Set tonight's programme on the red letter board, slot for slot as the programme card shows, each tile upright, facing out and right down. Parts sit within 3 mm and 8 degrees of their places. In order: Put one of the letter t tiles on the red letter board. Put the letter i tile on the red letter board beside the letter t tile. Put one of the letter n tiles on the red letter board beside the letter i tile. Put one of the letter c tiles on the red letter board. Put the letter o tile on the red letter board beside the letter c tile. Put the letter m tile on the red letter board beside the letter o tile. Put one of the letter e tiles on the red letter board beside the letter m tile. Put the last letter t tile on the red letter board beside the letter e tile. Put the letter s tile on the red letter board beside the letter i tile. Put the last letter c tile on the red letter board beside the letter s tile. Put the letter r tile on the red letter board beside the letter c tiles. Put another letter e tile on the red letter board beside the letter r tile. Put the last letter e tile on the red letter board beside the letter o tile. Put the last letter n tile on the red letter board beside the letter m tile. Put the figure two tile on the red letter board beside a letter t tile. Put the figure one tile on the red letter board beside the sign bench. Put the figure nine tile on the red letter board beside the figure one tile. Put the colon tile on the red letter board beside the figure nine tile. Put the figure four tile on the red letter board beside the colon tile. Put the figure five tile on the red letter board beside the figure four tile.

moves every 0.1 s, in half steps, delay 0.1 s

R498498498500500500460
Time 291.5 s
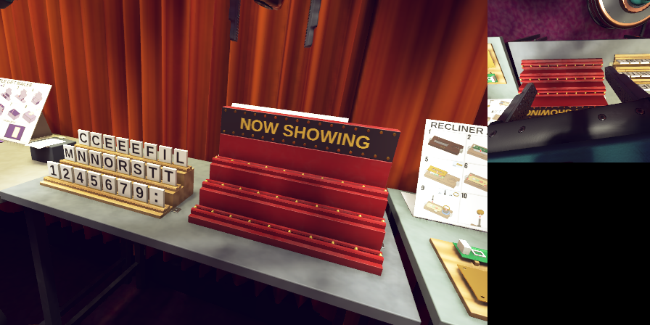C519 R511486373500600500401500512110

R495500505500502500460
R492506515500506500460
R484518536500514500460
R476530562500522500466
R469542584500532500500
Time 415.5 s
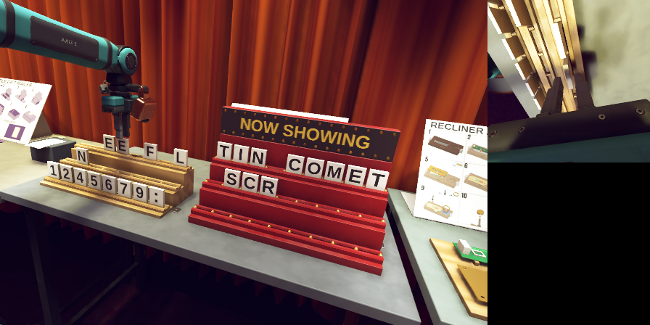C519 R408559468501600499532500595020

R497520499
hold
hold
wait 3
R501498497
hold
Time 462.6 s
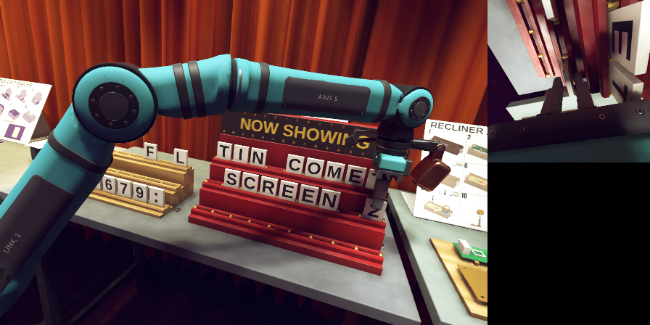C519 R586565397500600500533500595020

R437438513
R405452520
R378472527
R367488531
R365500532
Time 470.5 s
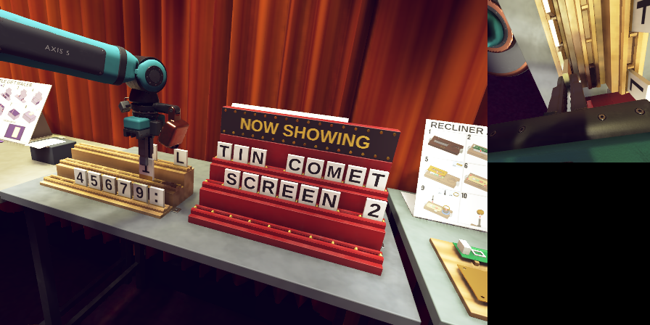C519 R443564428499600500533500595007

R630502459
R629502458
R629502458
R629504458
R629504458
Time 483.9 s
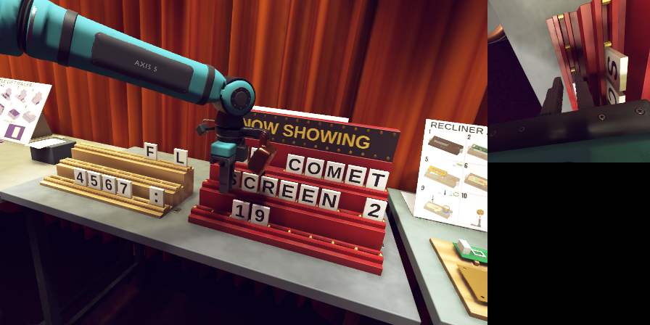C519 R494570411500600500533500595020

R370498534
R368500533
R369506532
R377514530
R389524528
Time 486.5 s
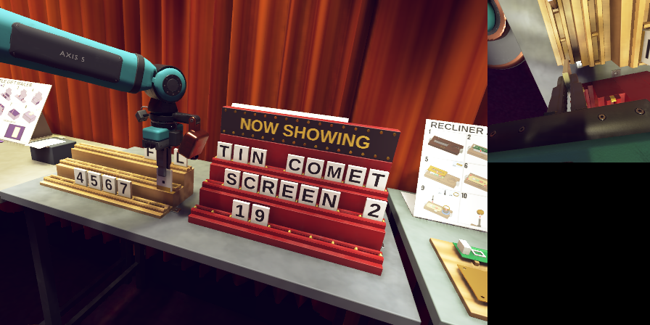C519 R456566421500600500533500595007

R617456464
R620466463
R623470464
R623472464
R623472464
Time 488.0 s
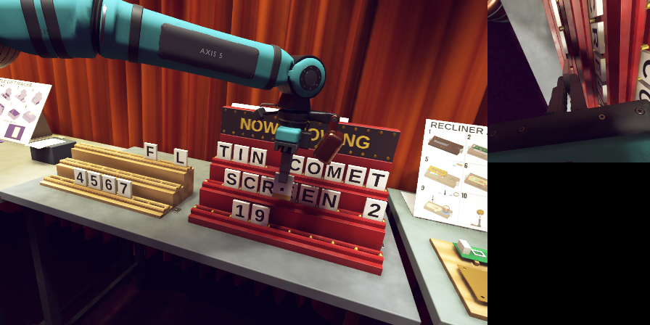C519 R531558400499600500533500595007

R501586497
R497564499
R497542499
R497520499
hold
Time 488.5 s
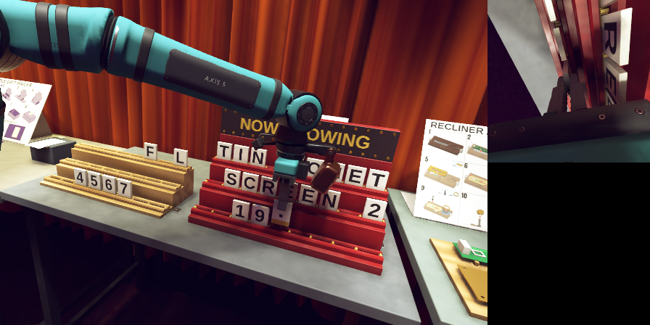C519 R531574400500600500533500595007

hold
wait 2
R499500498
R499504498
R499508498
R497508499
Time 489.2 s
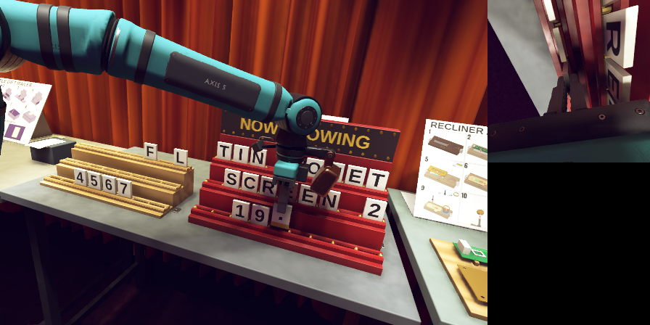C519 R531575400500600500533500595007

R497510499
R497510499
R499510498
R497510499
R497510499
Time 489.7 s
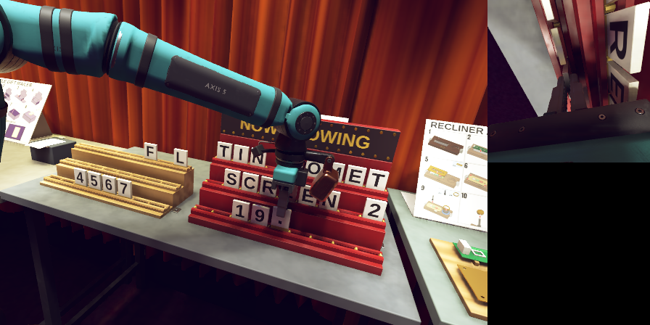C519 R532578400500600500533500595007

R497508499
hold
hold
hold
R499498498502500499513
hold
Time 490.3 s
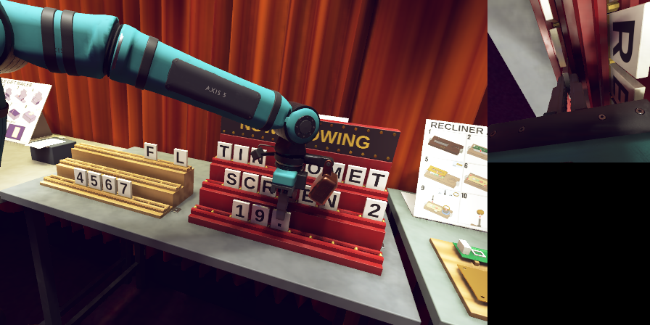C519 R531580400500600500533500595007

hold
hold
R497496499
R497486499
R496474499
R486458503
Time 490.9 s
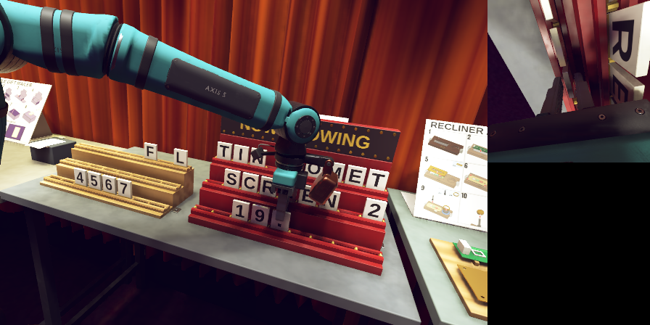C519 R532579400500600500533500595020

R470450506
R440452516
R411464524
R386478533
R374488535
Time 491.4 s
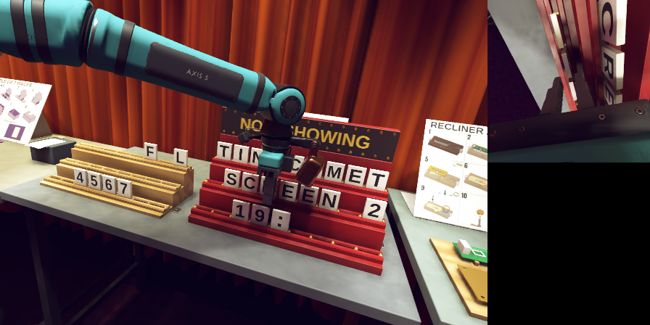C519 R521571403500600500533500595020

R371494538
R371496538
R371498538
R371498536
R371498536
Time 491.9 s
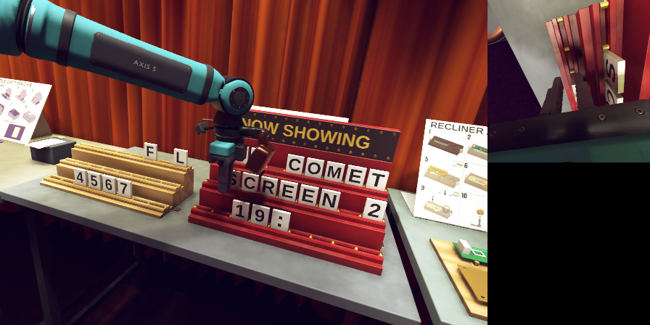C519 R493570412501600500533500595020

R371498536
R371498538
R371498538
R371498538
R371498538
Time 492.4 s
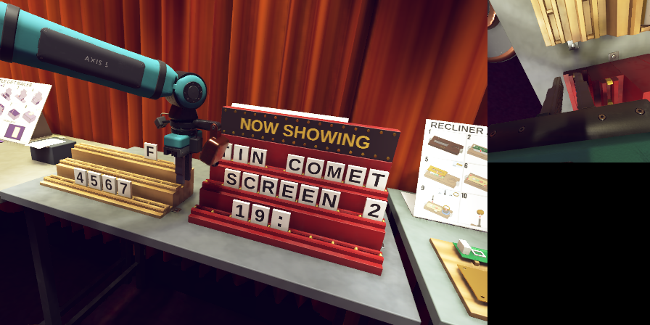C519 R465570420501600500533500595020

R371498538
R371498538
R371498538
R371498538
R372498540501500502500
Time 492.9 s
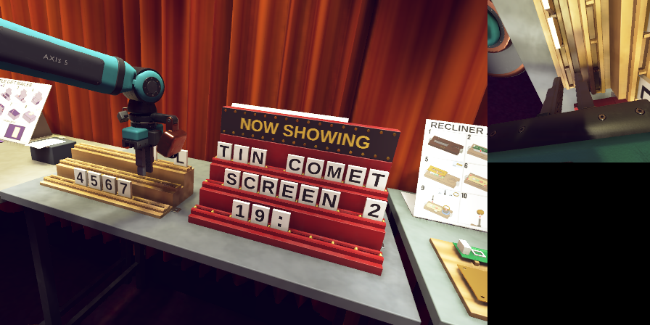C519 R437570429501600500533500595020

R372498540
R372500540
R371500538
R373502537
R373504537
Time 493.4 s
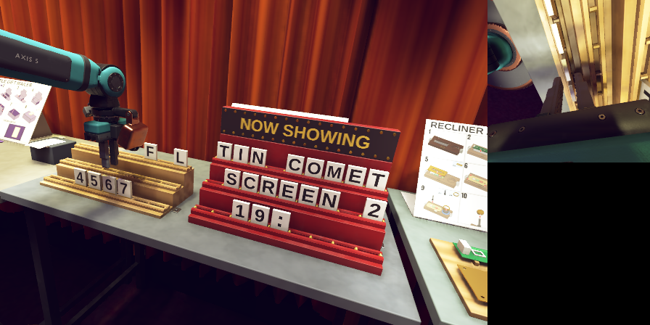C519 R409570437501600500533500595020

R381512535
R393524533
R421540523
R452552514
R479550505
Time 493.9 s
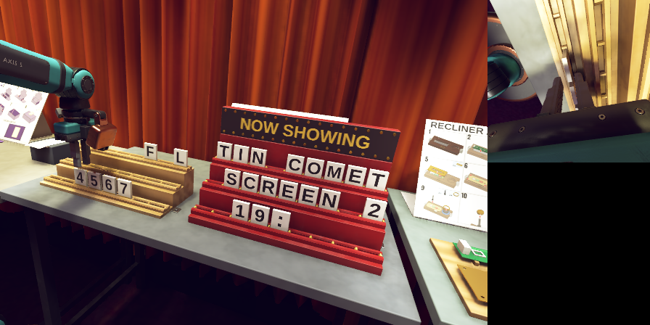C519 R387576444501600500533500595020

R494540502
R498522501
hold
hold
hold
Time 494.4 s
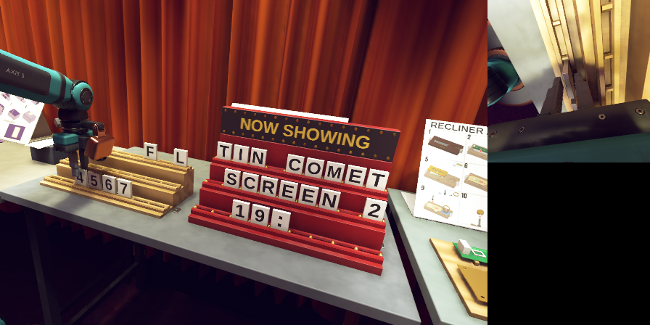C519 R385582445500600500533500595020

hold
hold
R501498497
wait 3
R502500499500500500480
hold
hold
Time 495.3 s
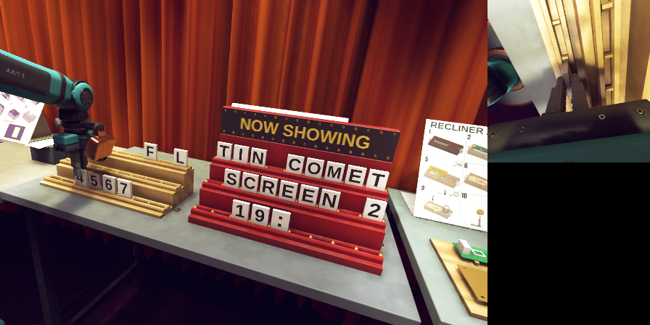C519 R385582445500600500533500595007

R499498498
R499494498
R499482498
R499460498
R499430498
R503404497
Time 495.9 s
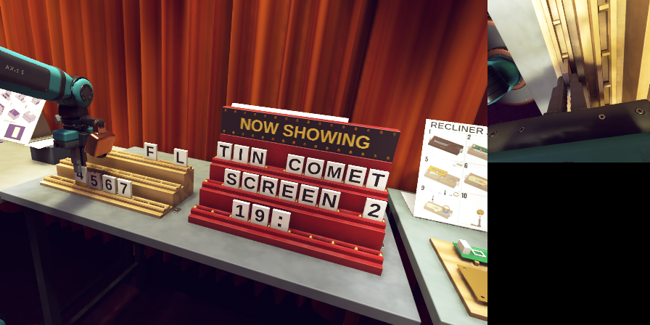C519 R385579445500600500533500595007

R511386494
R530388490
R563404480
R593428470
R614454463
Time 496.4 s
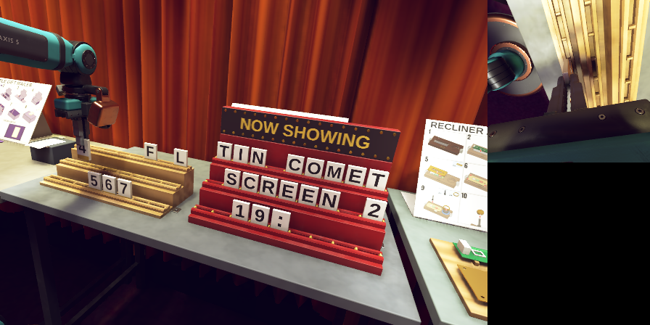C519 R392557443500600500533500595007

R625472459
R631486457
R633492456
R631494457
R631494457
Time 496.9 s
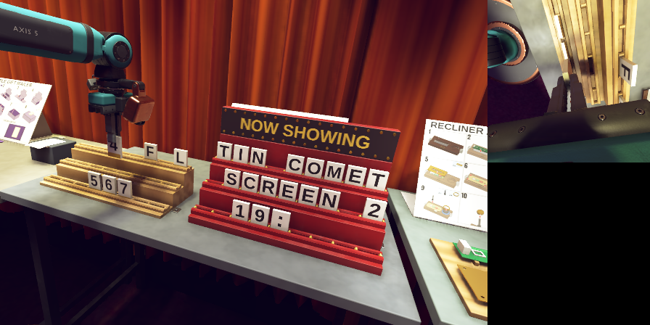C519 R419551434499600501533500595007

R633494456
R633494456
R633494456
R633494456
R633494456
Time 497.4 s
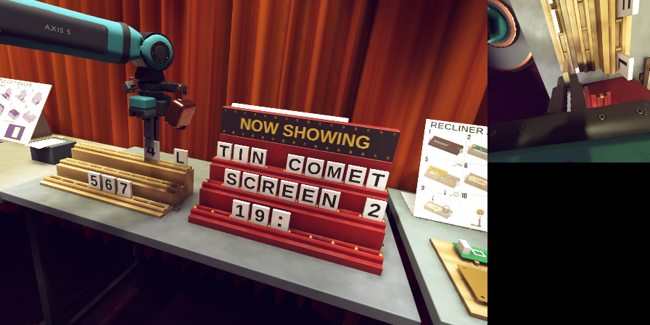C519 R448550425499600501533500595007

R631494457
R631494457
R630496455
R630496455
R631496457
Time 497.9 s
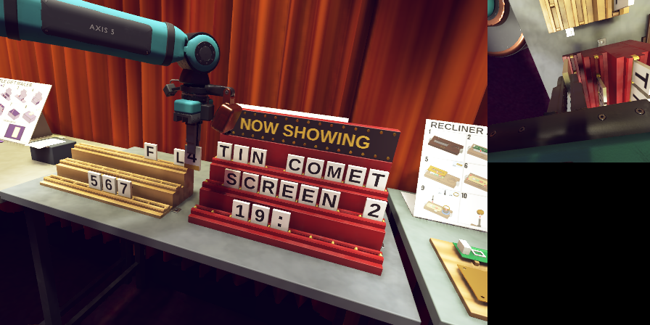C519 R474549417499600501533500595007

R631494457
R631494457
R631494457
R631494457
R631494457
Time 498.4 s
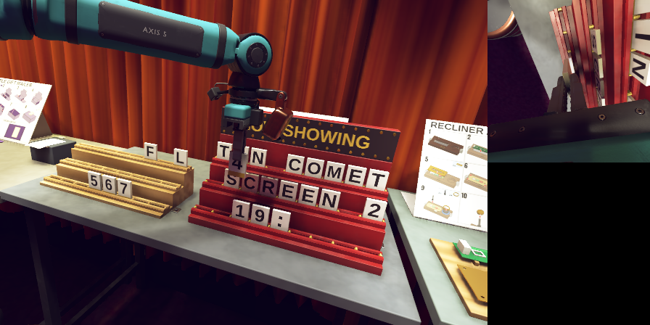C519 R505548408499600500533500595007

R629496457
R629502458
R623516458
R613536461
R591560469
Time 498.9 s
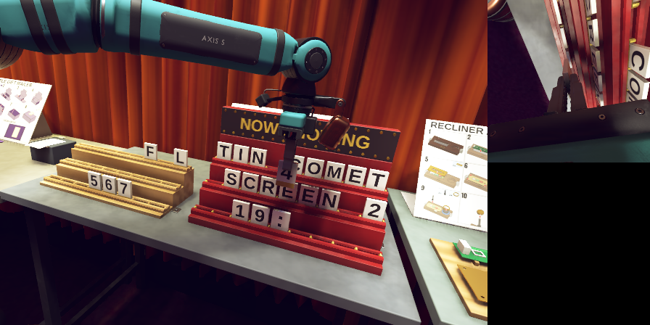C519 R534549399499600500533500595007

R559586480
R528600490
R507598495
R499580498
R497556499
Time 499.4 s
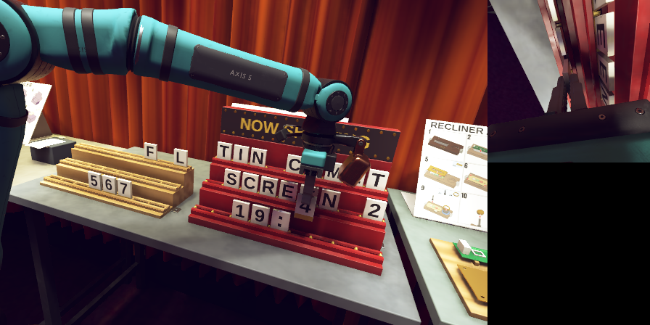C519 R544568396500600500533500595007

R497534499
hold
hold
hold
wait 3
R497496497
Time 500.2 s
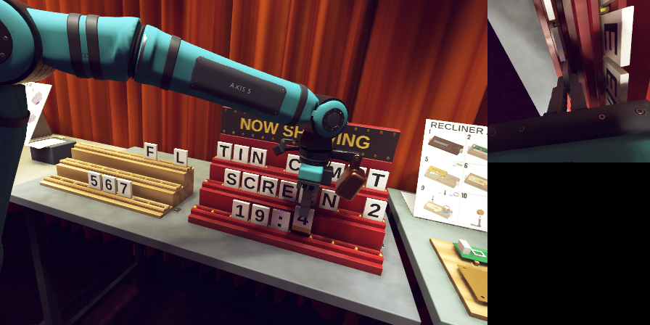C519 R544574396500600500533500595007

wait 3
R497498499
R497500499
R499506498
R499508498
R499512498
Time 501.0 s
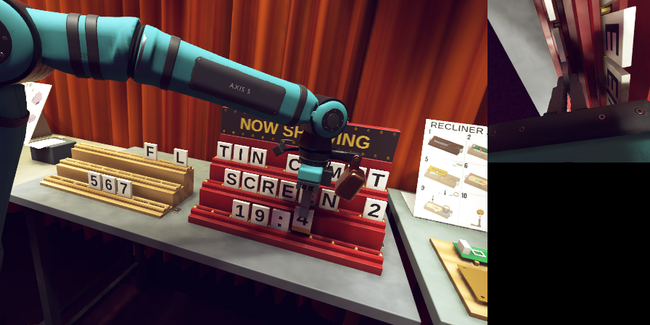C519 R544575395500600500533500595007

R497510499
R497510499
R497510499
R497512499
R499510498
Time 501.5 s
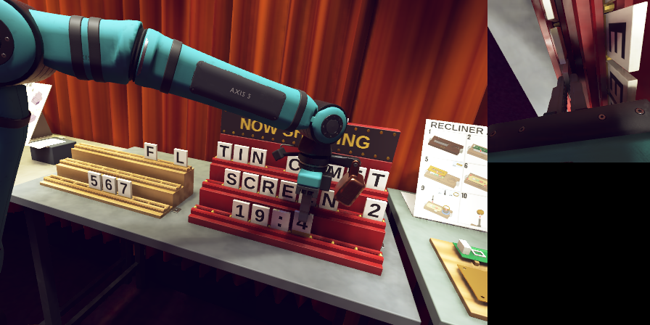C519 R544578395500600500533500595007

R499508498
hold
hold
hold
R497498499499500498513
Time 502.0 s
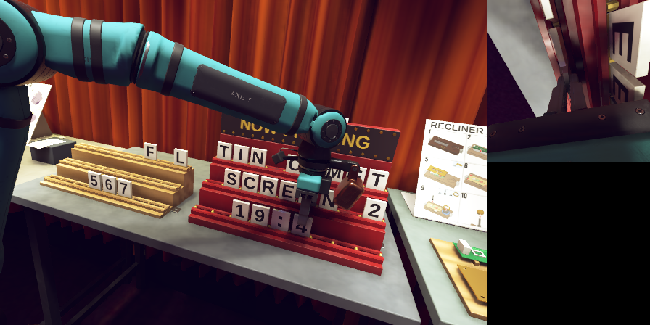C519 R544580395500600500533500595007

hold
hold
hold
R499496498
R499486498
R497474499
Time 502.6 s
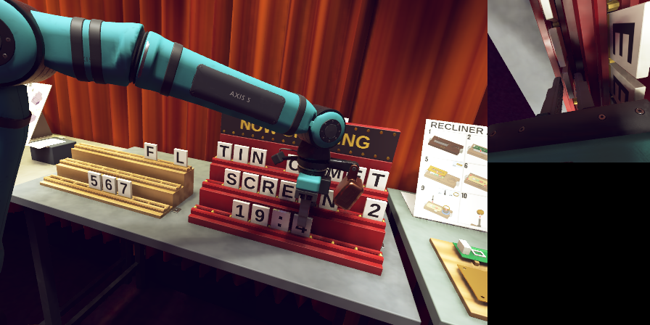C519 R544580395500600500533500595020

R486458503
R471450508
R440452516
R409464525
R387478533
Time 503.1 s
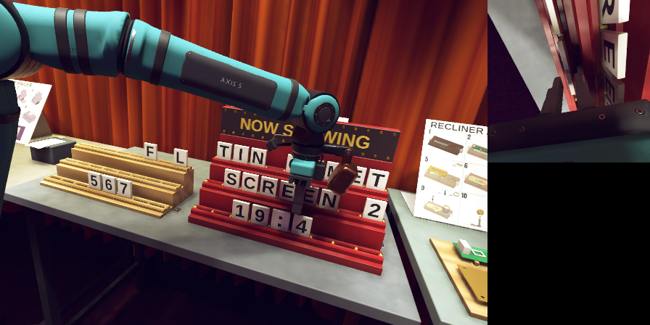C519 R540572397500600500533500595020

R377486536
R373494537
R373496536
R371498536
R371498536
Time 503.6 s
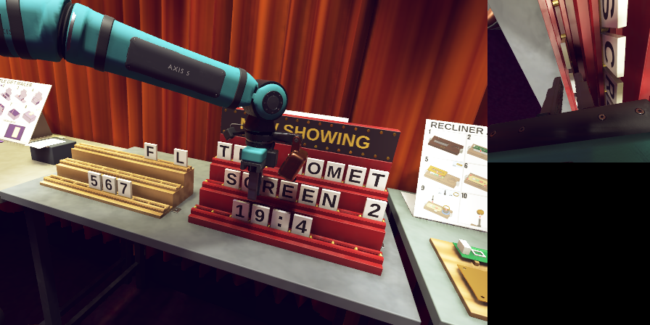C519 R514570405501600500533500595020

R371498538
R371498538
R371496538
R371498538
R371498538
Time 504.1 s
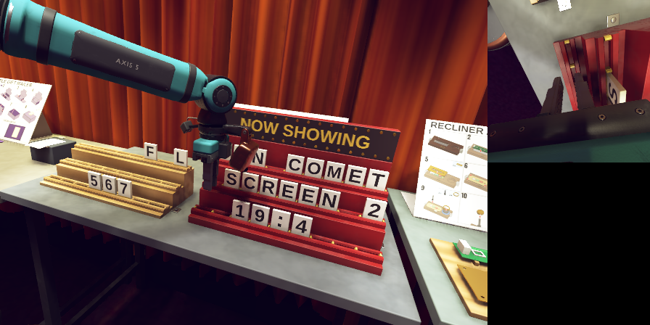C519 R483570414501600499533500595020

R371498538
R371496538
R371496536
R373498536
R373498537
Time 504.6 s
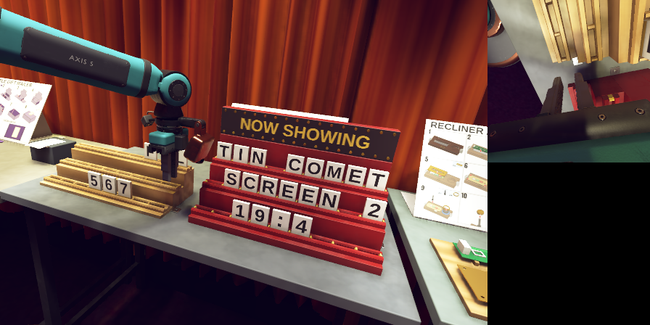C519 R455570423501600499533500595020

R373498537
R372498540
R371498538
R372498540
R371500538
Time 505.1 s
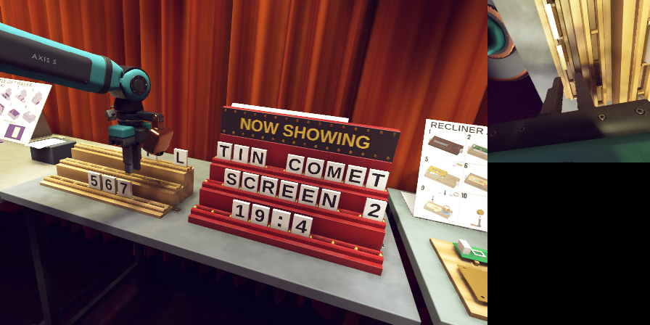C519 R428570431501600499533500595020

R373504538
R381514535
R395524532
R424540524
R454552514
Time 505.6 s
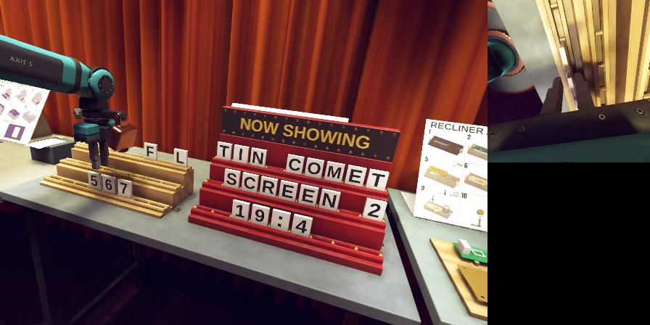C519 R402573439501600499533500595020

R481550507
R494538500
R498520501
hold
R500502500
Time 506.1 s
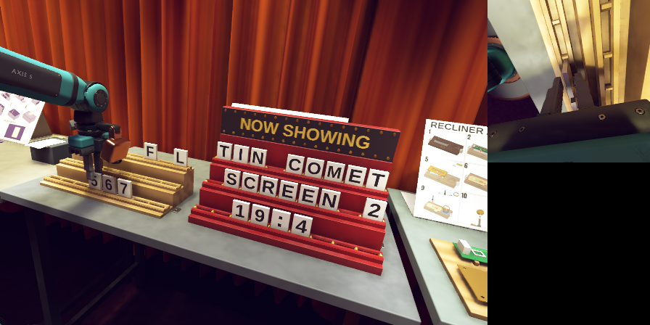C519 R398582440500600500533500595020

hold
hold
R499498498
hold
hold
R501498497
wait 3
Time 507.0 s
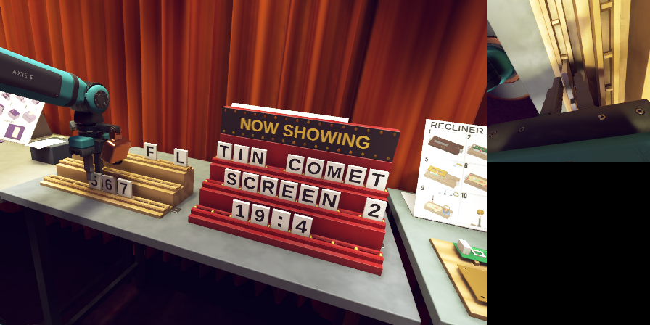C519 R398583440500600500533500595020

R499498498500500500480
hold
hold
hold
R499494498
R499482498
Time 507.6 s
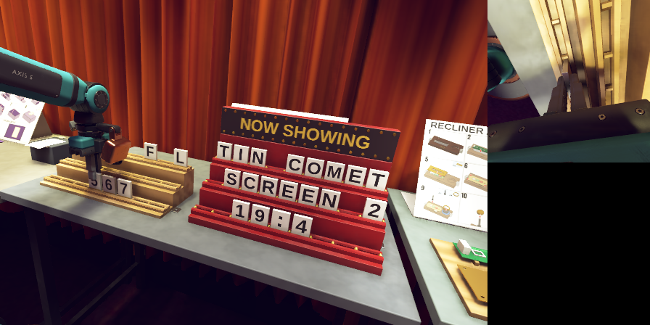C519 R398583440500600500533500595007

R499460498
R499430498
R503404497
R511386496
R530388490
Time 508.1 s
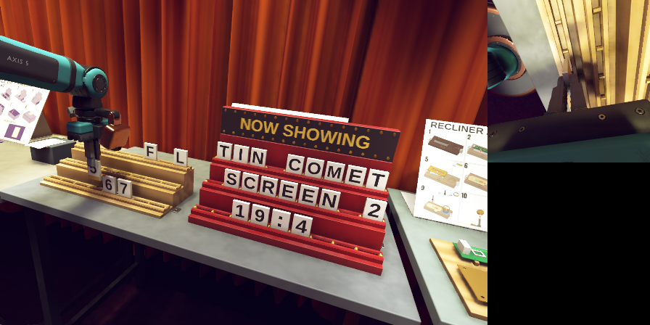C519 R399570440500600500533500595007

R561406479
R591430469
R614454463
R625472459
R631484457
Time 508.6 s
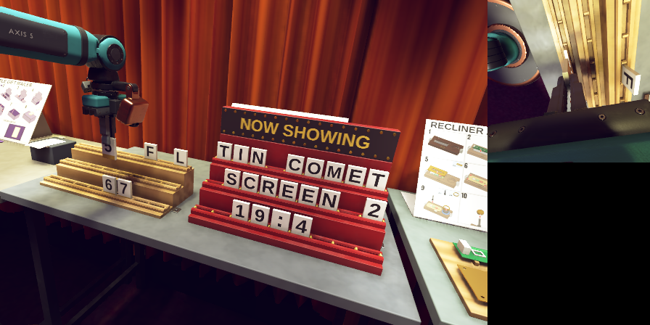C519 R415553435499600500533500595007

R631490457
R631494457
R631496457
R631494457
R631494457
